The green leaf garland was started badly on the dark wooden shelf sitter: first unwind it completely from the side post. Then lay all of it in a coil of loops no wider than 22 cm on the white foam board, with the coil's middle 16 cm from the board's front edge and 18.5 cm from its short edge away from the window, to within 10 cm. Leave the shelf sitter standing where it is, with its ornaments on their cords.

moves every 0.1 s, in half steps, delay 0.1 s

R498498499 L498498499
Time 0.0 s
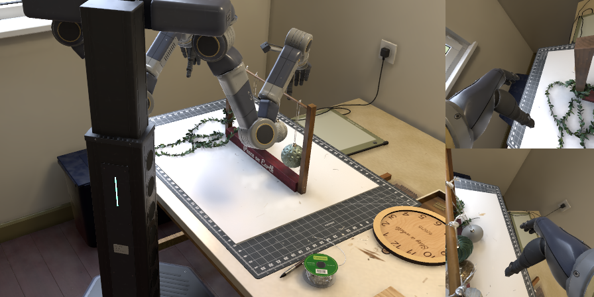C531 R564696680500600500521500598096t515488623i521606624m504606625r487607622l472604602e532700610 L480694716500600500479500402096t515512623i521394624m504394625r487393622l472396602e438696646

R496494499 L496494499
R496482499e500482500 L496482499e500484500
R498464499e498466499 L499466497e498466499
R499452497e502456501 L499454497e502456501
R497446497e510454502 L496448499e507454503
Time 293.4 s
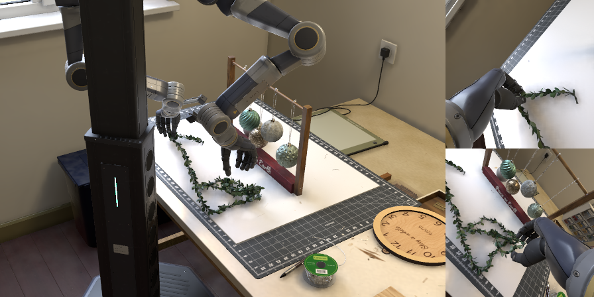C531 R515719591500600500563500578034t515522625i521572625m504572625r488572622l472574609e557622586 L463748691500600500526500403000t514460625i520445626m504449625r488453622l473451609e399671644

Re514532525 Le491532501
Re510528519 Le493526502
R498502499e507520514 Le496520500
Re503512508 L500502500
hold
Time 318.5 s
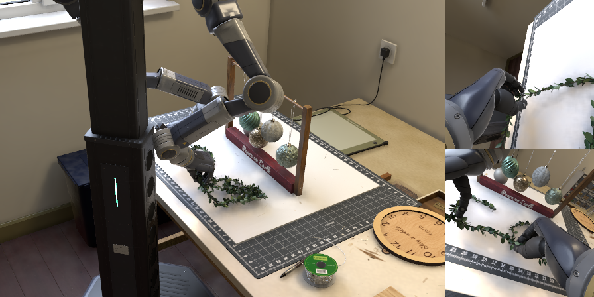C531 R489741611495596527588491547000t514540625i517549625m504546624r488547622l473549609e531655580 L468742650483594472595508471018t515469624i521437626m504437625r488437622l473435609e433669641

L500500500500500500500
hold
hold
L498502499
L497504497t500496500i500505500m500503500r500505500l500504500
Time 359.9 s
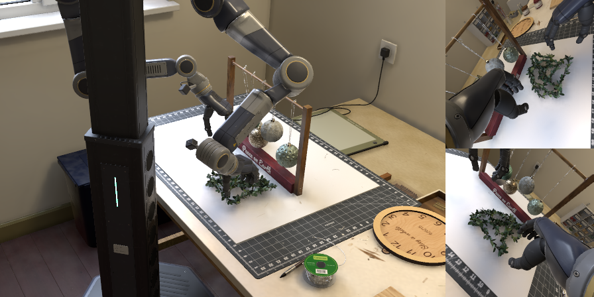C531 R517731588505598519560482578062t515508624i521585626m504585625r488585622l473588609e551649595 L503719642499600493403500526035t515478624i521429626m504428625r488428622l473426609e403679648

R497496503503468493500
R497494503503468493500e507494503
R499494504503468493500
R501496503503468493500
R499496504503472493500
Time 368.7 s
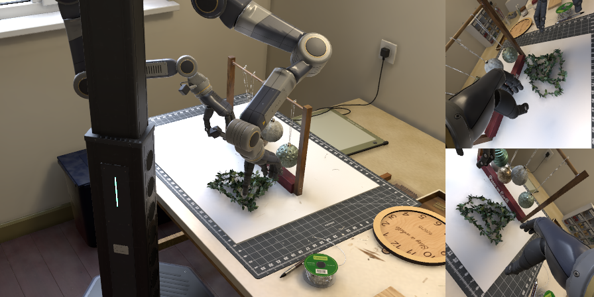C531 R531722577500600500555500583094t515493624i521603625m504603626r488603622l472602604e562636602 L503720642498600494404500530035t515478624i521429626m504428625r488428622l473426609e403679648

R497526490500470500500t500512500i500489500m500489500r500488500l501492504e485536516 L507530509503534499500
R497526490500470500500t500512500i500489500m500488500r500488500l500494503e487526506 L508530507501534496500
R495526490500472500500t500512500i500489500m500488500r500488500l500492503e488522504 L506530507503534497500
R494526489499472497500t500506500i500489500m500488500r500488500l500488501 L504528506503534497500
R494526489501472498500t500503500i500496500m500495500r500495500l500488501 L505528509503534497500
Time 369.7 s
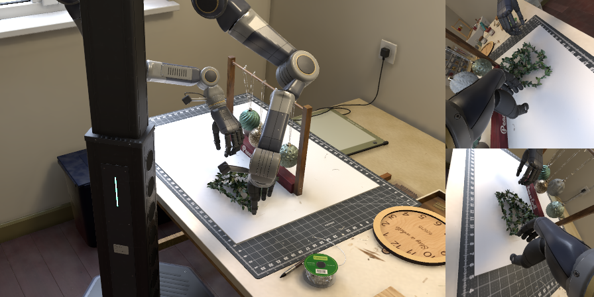C531 R530737572500600501503499600046t515516624i521578626m504578625r488577622l472579610e555649605 L508738646500600499441500581035t515478624i521429626m504428625r488428622l473426609e421675655

R495524496500486500500t500506500i500497500 L501524503502512501500
R496522499500490500500t500499500i500500501 L500522500
R497520501500494500500 L501522498501502498500
R497518501t500497500i500501500 L501522498501502498500
R497518503500498500500 L501520498
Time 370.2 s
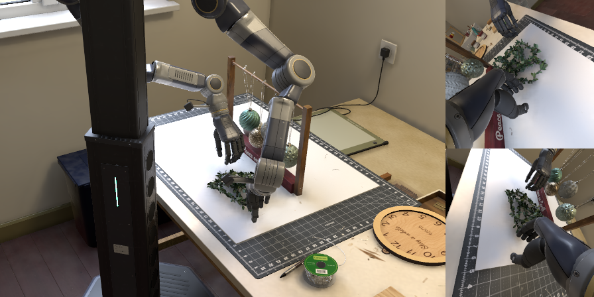C531 R529743571500600500492500600043t515518624i521576626m504576625r488577622l472579610e553652605 L509745647500600500448500586035t515478624i521429626m504428625r488428622l473426609e426672656

R497520503 L501520498
R497520503 L501522498
R497520503 L500518500
R499518504 L498510499
R499514504
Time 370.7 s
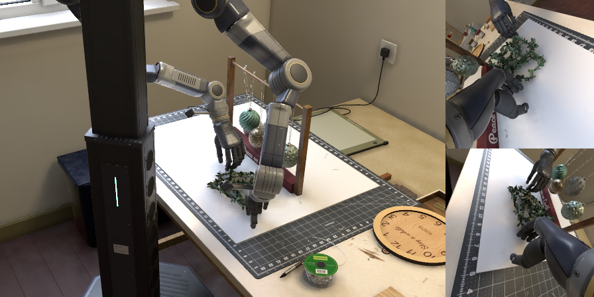C531 R529749572499600500491500600044t515517624i521576626m504576625r488577622l472579610e550654604 L510750647500600500448500586035t515478624i521429626m504428625r488428622l473426609e430670657

R497508501
hold
hold
R497498507 L501500492
R497498514 L502500484
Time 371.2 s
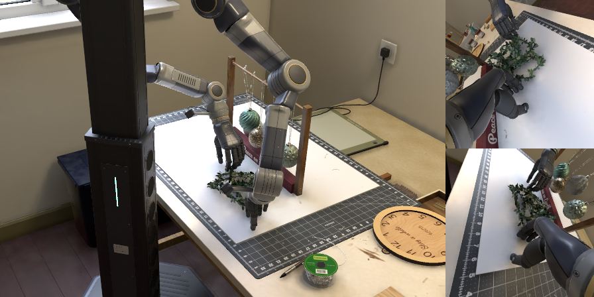C531 R529751573499600500492500600044t515517624i521576626m504576625r488577622l472579610e550655604 L510750646500600500448500586035t515478624i521429626m504428625r488428622l473426609e430670657

R493500517 L502500479
R492500516 L500500478
R489498513 L498500478
R487498512e497506514 L496500477
R486500514 L496500477
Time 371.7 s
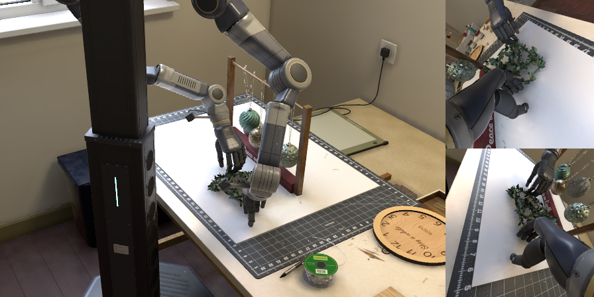C531 R527751577499600500492500600044t515517624i521576626m504576625r488577622l472579610e551655607 L510751641500600500448500586035t515478624i521429626m504428625r488428622l473426609e430671655

R487500512 L495498479
R487498510 L495498479
R485498511 L496500477
R485500511 L494500476
R485500511 L495498479
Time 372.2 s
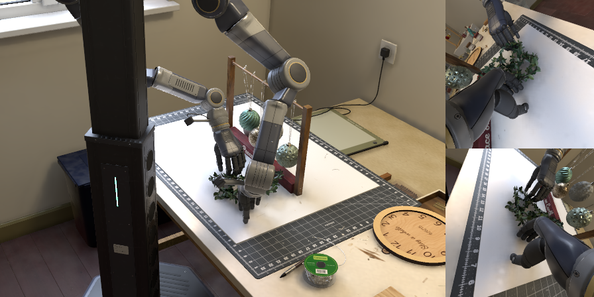C531 R523751580500600500491500600043t515517624i521576626m504576625r488577622l472579610e550656610 L510751634500600500448500586035t515478624i521429626m504428625r488428622l473426609e428671653

R485498511 L495498479
R487498512m500501500 L495500479
R491500507 L497500486m500500501
hold
hold
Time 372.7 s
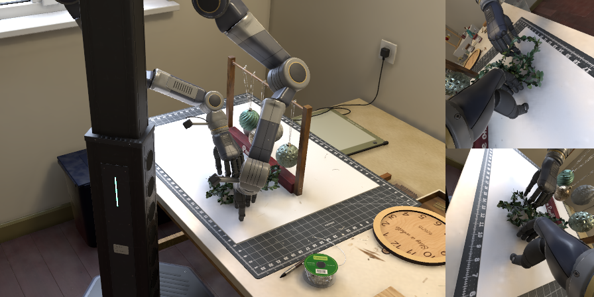C531 R521751583500600500492500600044t515517624i521576626m504576625r488577622l472579610e550656612 L509751630500600500448500586034t515478624i521429626m504428625r488428622l473426609e427672651

Rm500501500
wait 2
R500498494m500501500 L495498507
R503498486 L492498514
R505500483 L492500516
R504500484 L490500515
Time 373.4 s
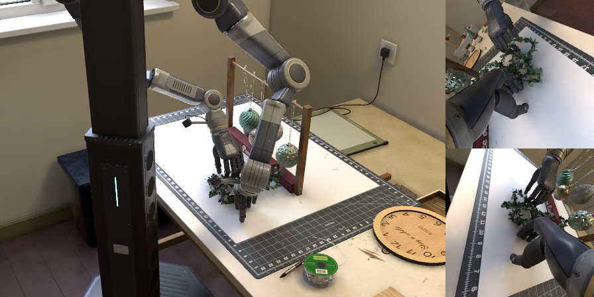C531 R521750581499600500491500600044t515517624i521576626m504577625r488577622l472579610e550656611 L508751632500600500448500586034t515478624i521429626m504429626r488428622l473426609e426672652

R504498484m500499500e495504491 L492498516
R506498485 L493498517
R506500485 L492498516
R505500483 L490500513
R504500484 L492500514
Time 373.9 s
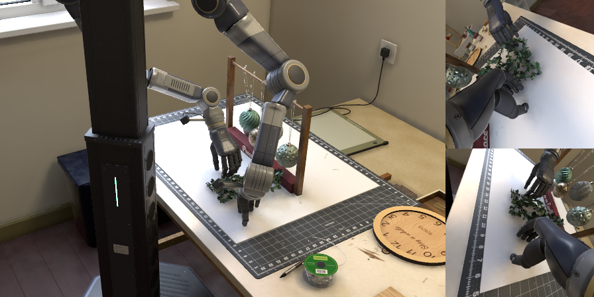C531 R523751577499600500492500600044t515517624i521576626m504576625r488577622l472579610e549657608 L506750636501600500448500586034t515478624i521429626m504429626r488428622l473426609e424673653

R504498484 L492498516
R504498484 L492498516
R504498484 L492500516
R505500483 L492498516e500500496
R504500484 L492498516
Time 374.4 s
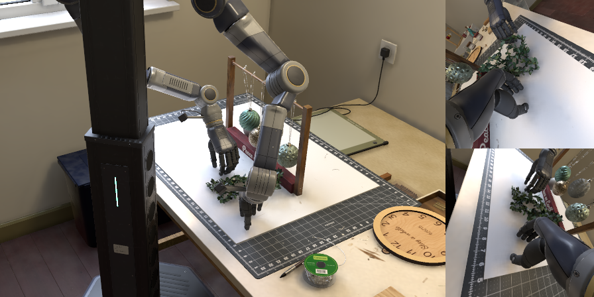C531 R525750572499600500492500600044t515517624i521576626m504576625r488577622l472579610e549656604 L504751641500600500448500586034t515478624i521429626m504429626r488428622l473426609e423674654

R504498484 L492500514
R504498484 L492500514
L494498509
hold
hold
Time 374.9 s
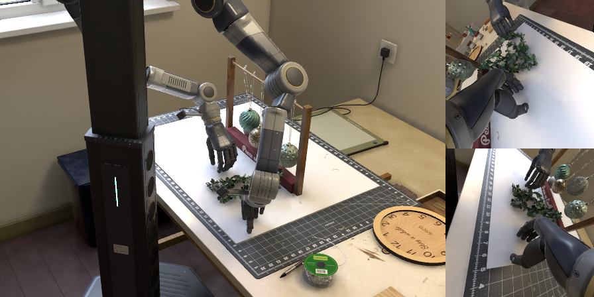C531 R526750569499600500492500600044t515517624i521576626m504576625r488577622l472579610e548655600 L503750644500600500448500586034t515478624i521429626m504429626r488428622l473426609e422674654

hold
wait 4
R500478500500514500500 L498476499497486501500
R502456501500526500500e518482503 L497454501497472503500
R503448503500530500500e522480504 L495446502497466503500
R502450505500530500500e523476503 L493446502497466503500
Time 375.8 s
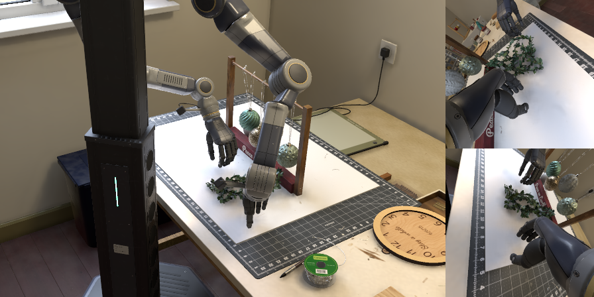C531 R526744569499600500504500600044t515517624i521576626m504576625r488577622l472579610e550653600 L503744644499600499437501578034t515478624i521429626m504429626r488428622l473426609e418675652

R505450509501530498500e523472501 L496448499499466502500
R506452511501532498500e523472503 L499452497499466502500
R507456514500532500500 L500454496497466501500
R508458518500530500500 L500456494497466501500
R508458518502530501500 L500458494497466501500
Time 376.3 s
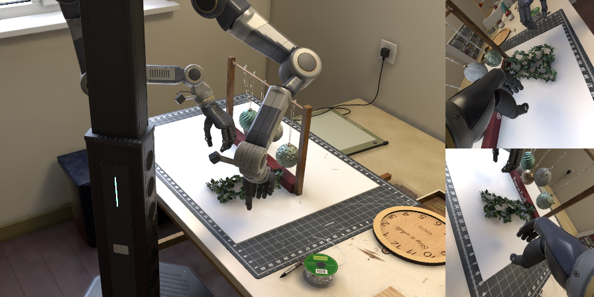C531 R528731572500600500534500594044t515517624i521576626m504576625r488577622l472579610e556646601 L503730643498600496415501553034t515478624i521429626m504429626r488428622l473426609e408678649

R508458518502530501500 L502458494497468501500
R508460518500530500500e520472510 L500458494497468501500
R506466517500526500500 L500464494497472501500
R503480510500514500500 L500480496497484501500
hold
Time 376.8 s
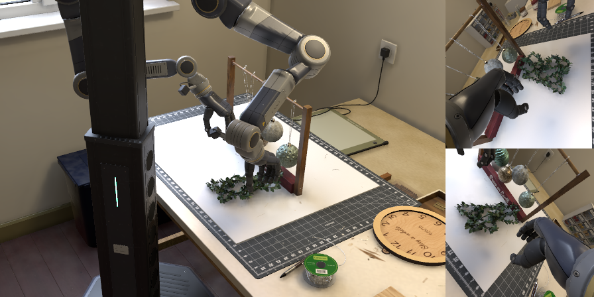C531 R531721577500600500557500582044t515517624i521576626m504576625r488577622l472579610e562638603 L503719642499600493404501527034t515478624i521429626m504429626r488428622l473426609e403679647

L498498499500498500500
hold
L498500499
hold
hold
R492500510502486501500t500501500i500499500r500495500l500495500
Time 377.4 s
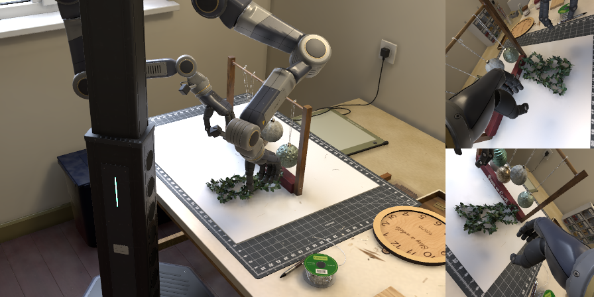C531 R531721577500600500558500582044t515517624i521576626m504576625r488577622l472579610e562637603 L503719641499600493403501525034t515478624i521429626m504429626r488428622l473426609e403679647

R485500522503470499500t501507499i500496499m500498499
R483500526503464499500t500503500i500496500m500497500r500497500l500499500e499520534
R483500526503464499500t500504500i500497500m500499500r500498500l500498500
R482502525502464501500t500510498i500494499m500497499
R482502523502464501500t500501500i500499500m500499500
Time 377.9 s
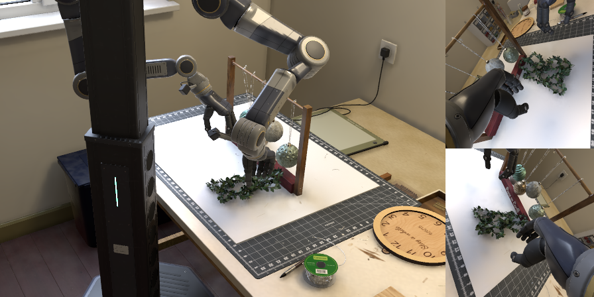C531 R527721583500600502532498595036t515522624i521572625m504574625r488572622l472575610e562641610 L503719642499600493403501525034t515478624i521429626m504429626r488428622l473426609e403679647

R482502523503464499500t500507499i500495499m500497500e495518539
R482502525503466499500t500495501i500502501m500499501e494518543
R483502526504466501500
R483502526504464501500e501500535
R484502524503464499500e505490530
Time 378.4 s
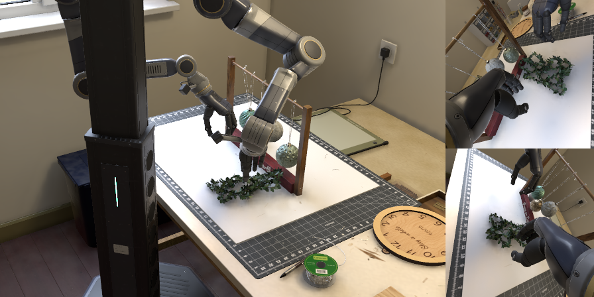C531 R523722589499600504502496600032t515524624i521571625m504572625r488571622l472574610e561645621 L503719642499600493403501525034t515478624i521429626m504429626r488428622l473426609e403679647

R484500524503466499500e503494536
R482500523502466501500e503492536
R482502523502464501500e506486533
R483506526503464499500e506484533
R483512526503466499500e512474520
